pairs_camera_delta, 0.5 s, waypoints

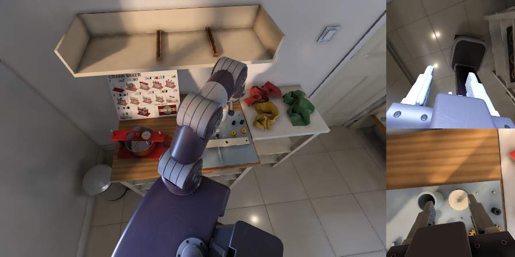R 181 -151 935, -8 10 99, 98 -17 10, 60. L -393 462 418, 0 53 85, 40 -78 48, 60. Base. Head -67 58. Camera 892, 0 -53 -85

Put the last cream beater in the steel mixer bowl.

R: position x=+16 y=-12 z=+7 rotation rx=+1.3 ry=+1.1 rz=+3.4 | L: position x=-1 y=+0 z=+0 | base forward=+0 left=+0 turn_left=+0.0 | head pan=+0.1 tilt=+0.0
